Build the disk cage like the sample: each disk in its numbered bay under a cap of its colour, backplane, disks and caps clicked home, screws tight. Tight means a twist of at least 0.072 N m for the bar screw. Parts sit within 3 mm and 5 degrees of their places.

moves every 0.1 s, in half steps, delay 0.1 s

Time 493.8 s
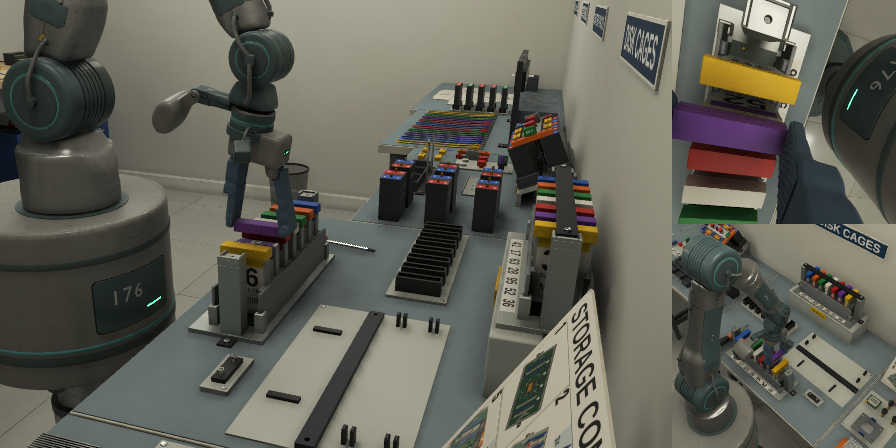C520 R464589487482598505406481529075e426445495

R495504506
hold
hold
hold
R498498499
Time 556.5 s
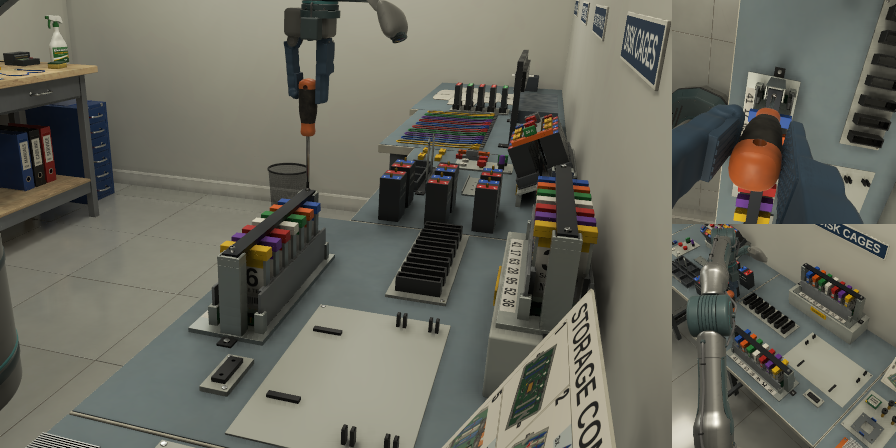C520 R495551541499600500588501453031e413477493

R496500491499556502500
R496494495500510500500
R496488503500464500500
R497486510498426499500
R497492514498404499500
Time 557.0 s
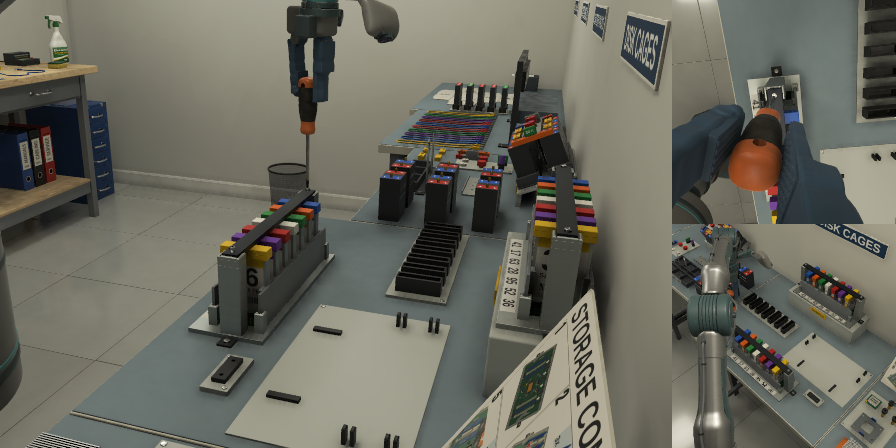C520 R495550540499600500582501442031e413476493

R493496514500396500500
R491496513503394499500
R487494511503394499500
R485496510501394498500
R482498509501394498500
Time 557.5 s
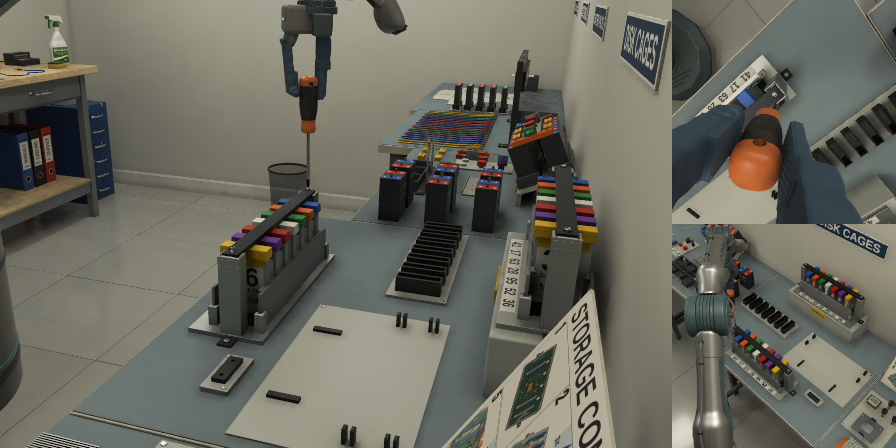C520 R494549544500600499593501537031e412477495

R481496506500394500500
R481496501500394500500
R480496499500394500500
R480496494500394500500
R481496492500394500500
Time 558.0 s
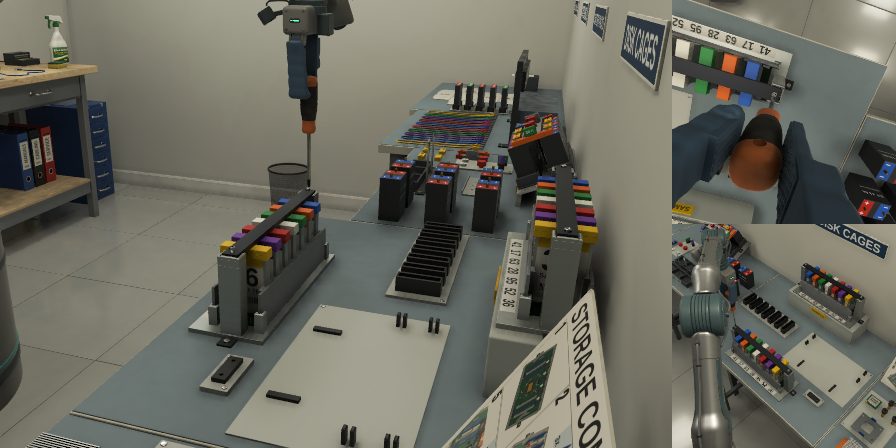C520 R490549545501600500519500598031e409474494

R483496489499394502500
R487498486499394502500
R490498485500394500500
R490496484500394500500
R493496483500394500500
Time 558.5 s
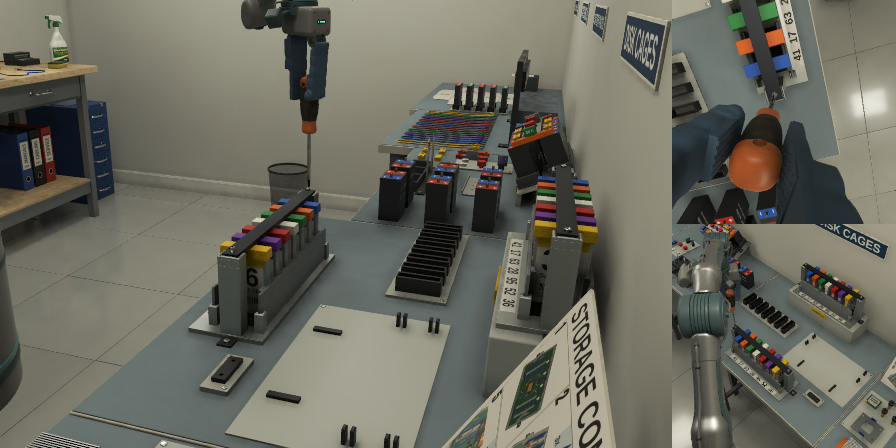C520 R487549542501600501427500568031e406470492

R498496483498394499500
R502496483498394499500
R504496484498392499500
R506498488498392499500
R508496489498398499500
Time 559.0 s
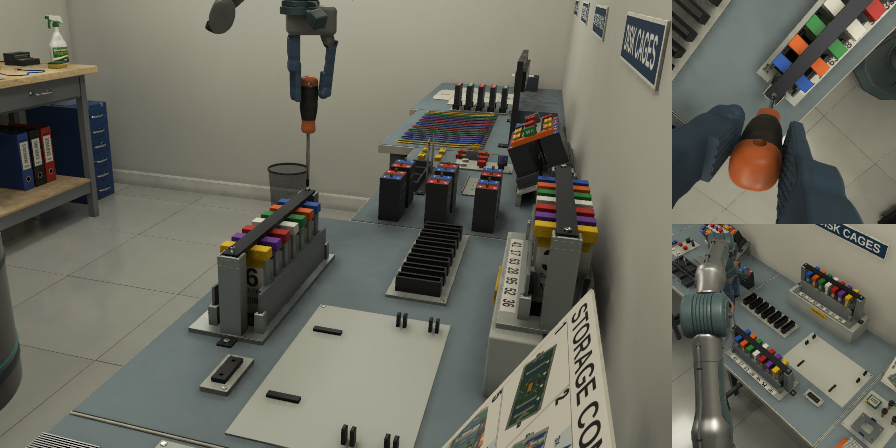C520 R488549538500600501403500474031e406468490

R506496492498416499500
R505496496500440500500
R501498498501468498500
hold
hold
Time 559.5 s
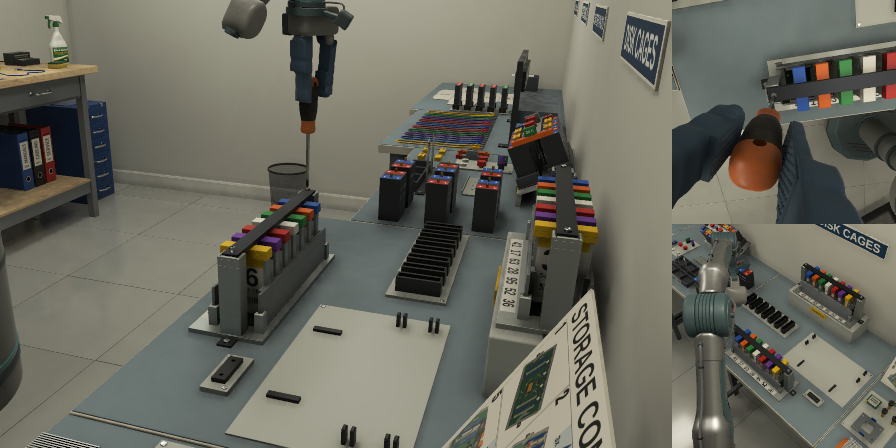C520 R490550537500600501433500426031e407470489

R496496498500500500500
R496496498500498500500
hold
hold
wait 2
R493504501500522500500
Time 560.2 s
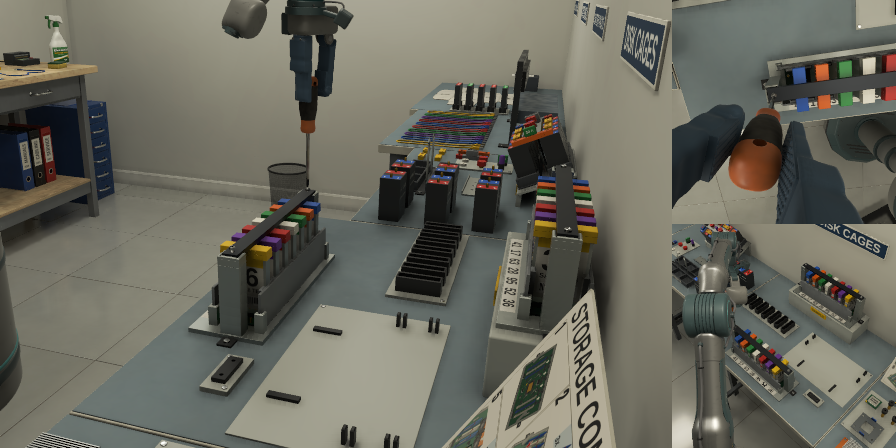C520 R490549537500600501434500425031e407469489

R489510503500548500500
R487508507500576500500
R486502509502596501500
R487502511502604501500
R488502514502606501500
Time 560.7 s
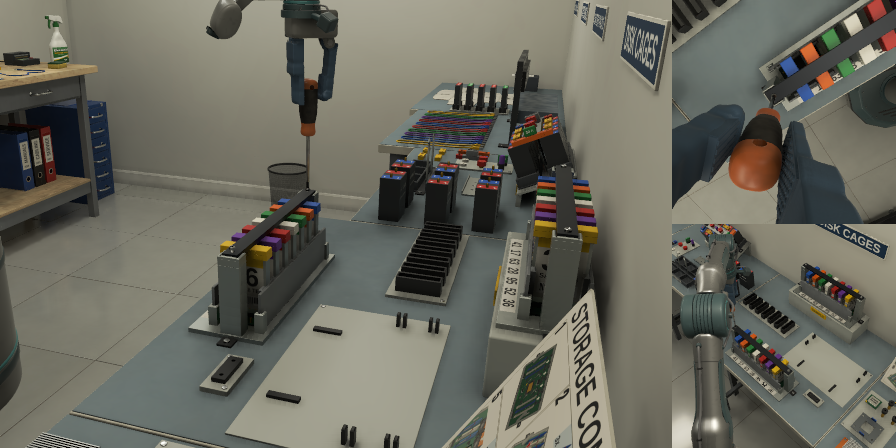C520 R488551538500600500405500469031e406469490

R492502516500606500500
R494502515503606499500
R499502515503608499500
R502502514503608499500
R504502513500606500500
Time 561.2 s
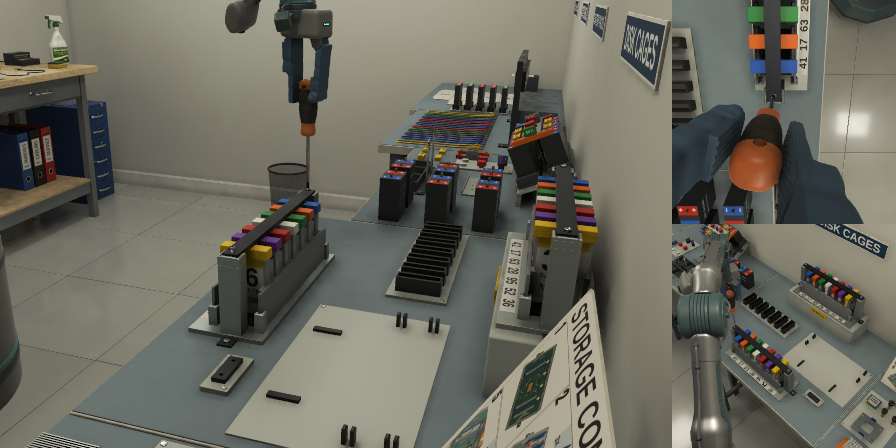C520 R486551542501600500423501564031e406470492

R507502513501606498500
R509502509501608498500
R511502506501606498500
R512502502501606498500
R513502500500608500500
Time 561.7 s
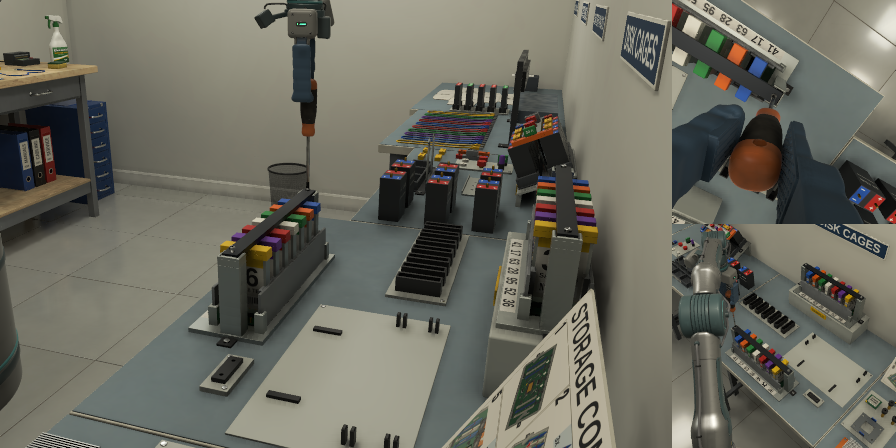C520 R489551545500600499513501599031e409474495

R513502498500608500500
R512502495498606499500
R509502491498606499500
R508502489498606499500
R506502485500608500500
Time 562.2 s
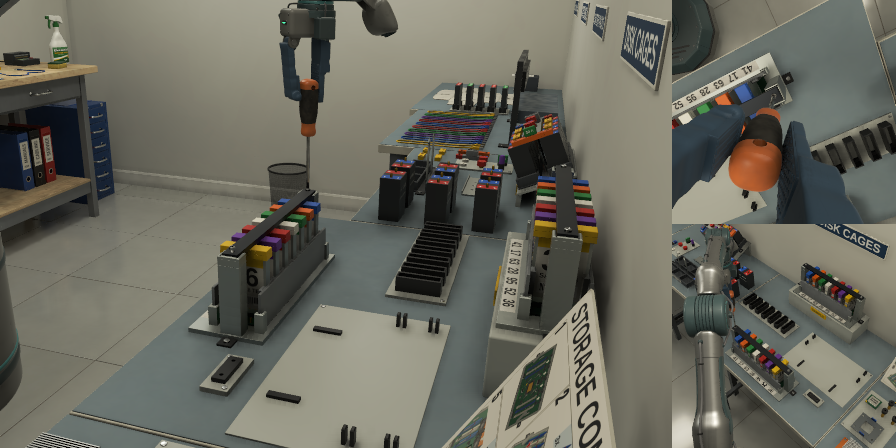C520 R493551545499600499591501542031e412478495

R504502484500608500500
R499502484500606500500
R497502485497602501500
R495502488497584501500
R496502491499558502500
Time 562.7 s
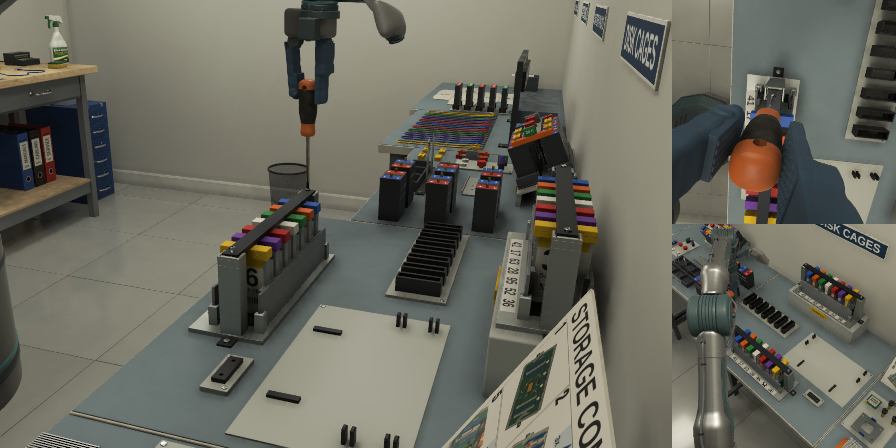C520 R495551541499600500584501446031e413477493

R496496498500510500500
R498488504500464500500
R497488510500428500500
R495492513500406500500
R493496514501396498500
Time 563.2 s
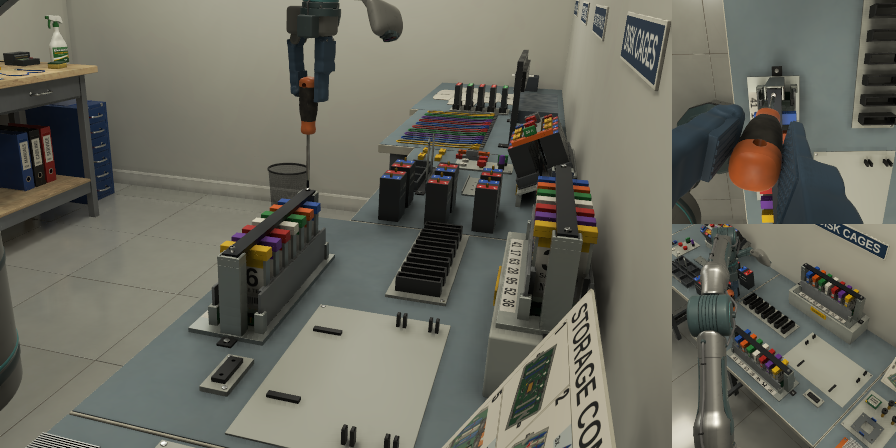C520 R495550541499600499587501450031e413477493

R490496515501394498500
R486494513501394498500
R485496510501394498500
R483496507502394501500
R480496503502394501500
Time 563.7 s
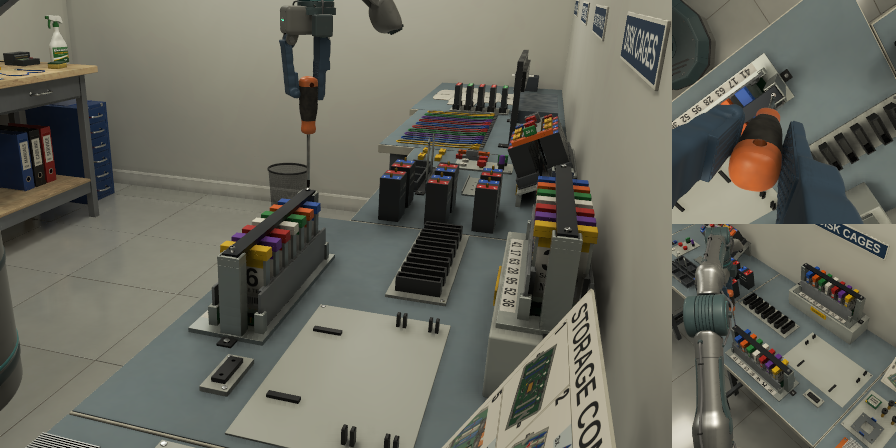C520 R493550545500600499589500546031e411477495

R481498501500394500500
R480496499500394500500
R479496496500394500500
R481496492500394500500
R483496489500394500500
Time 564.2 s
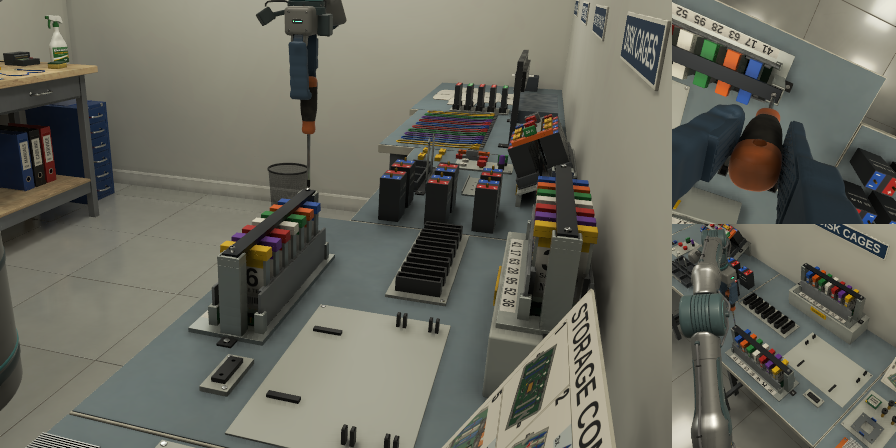C520 R489550545501600500509500600031e408473494

R487496486500394500500
R490498484500394500500
R490496484498392499500
R493496483498392499500
R498496483498394499500
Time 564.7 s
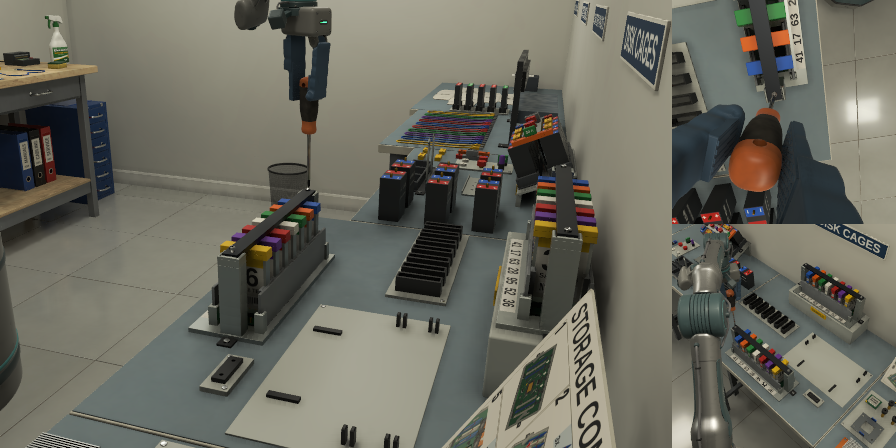C520 R486550542501600501420500560031e405469491

R502498483497394501500
R504498484498394499500
R506496488500394500500
R508494489500398500500
R508496493498416499500
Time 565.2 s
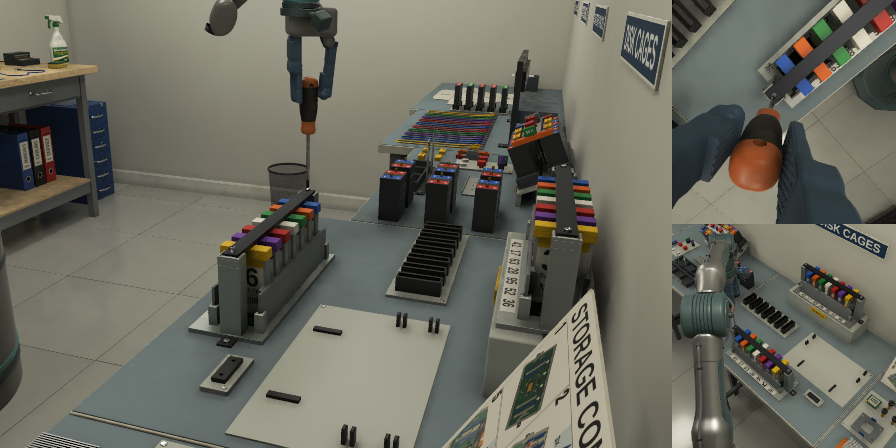C520 R488550538500600501406500465031e406469489

R505498496499440497500
R501498498499468497500
R497496496501488498500
R496496498
R496496498500500500500
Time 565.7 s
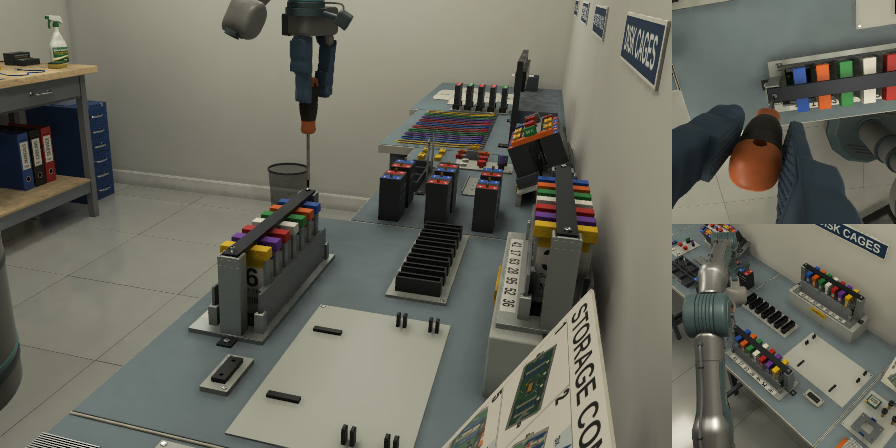C520 R490550537500600501434501425031e407469489

hold
R496498500500502500500
R493504501500516500500
R490508502500534500500
R487506502500556500500
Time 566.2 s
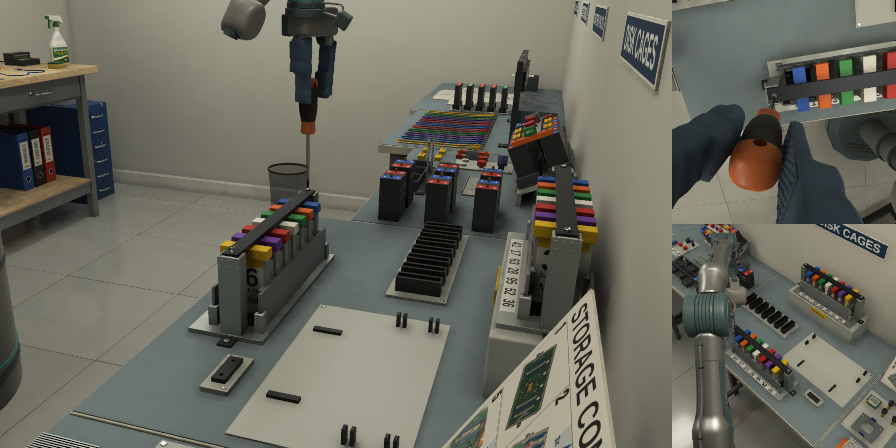C520 R489550537500600501430500428031e407469489

R488502505502572501500
R489502508501578503500
R490502511501580503500
R490502511500580500500
R490502511500580500500
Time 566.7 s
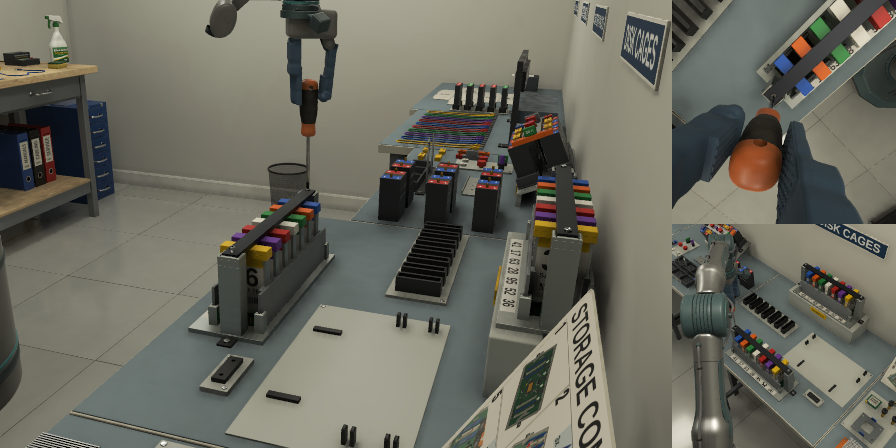C520 R487551538500600500401500485031e406469490

R493502510502580501500
R494502511502580501500
R496502512502582501500
R498502512502582501500
R501502512502580501500
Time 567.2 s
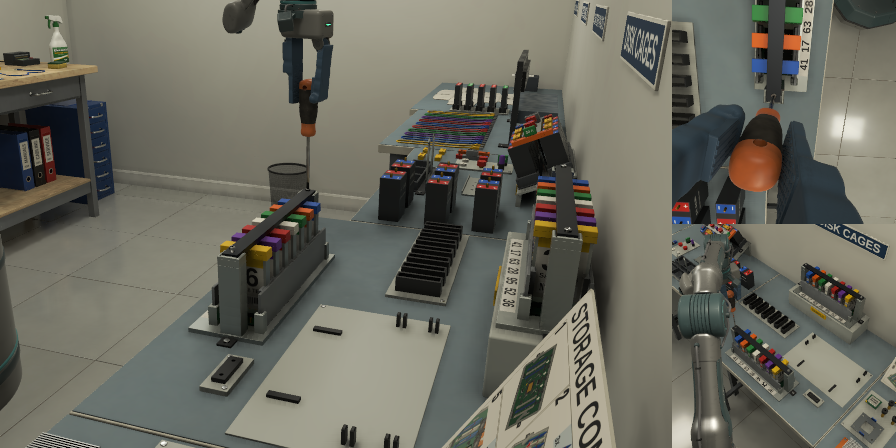C520 R486551542500600500418500557031e406470492

R502502510500580500500
R503502511501580498500
R504502509501580498500
R508502506503580499500
R509502505503580499500
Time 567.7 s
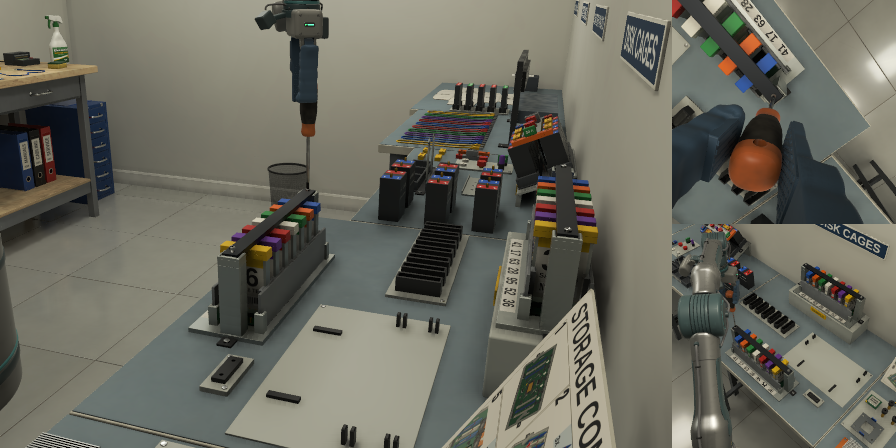C520 R488551545500600499480501598031e407472494

R509502505501580498500
R508502502501580498500
R509502500501580498500
R510502498501580498500
R511502497500582500500
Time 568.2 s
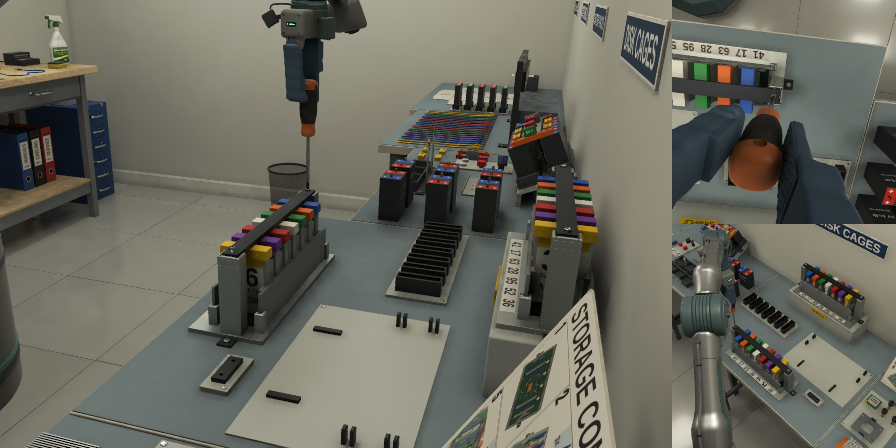C520 R491551545500600500552500585031e410475495

R509502496501578498500
R493496501500482500500
hold
hold
R496496498
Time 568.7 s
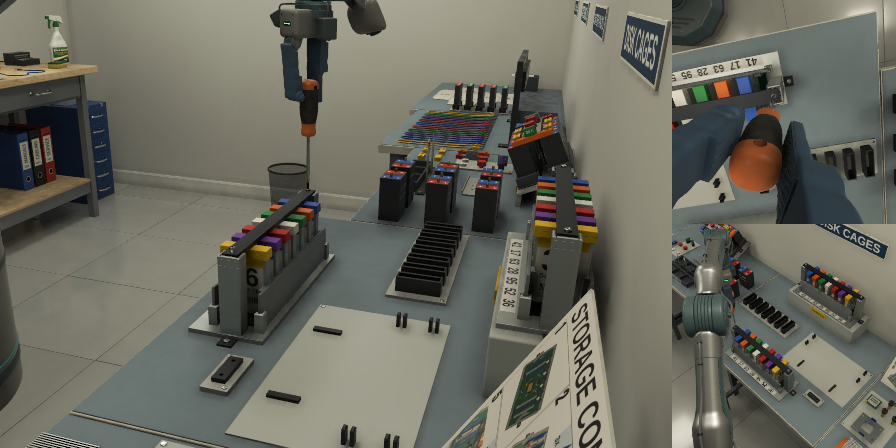C520 R492551545500600499570501572031e411476495

hold
hold
R496496498500508500500
R496496498500512500500
R496492498500508500500
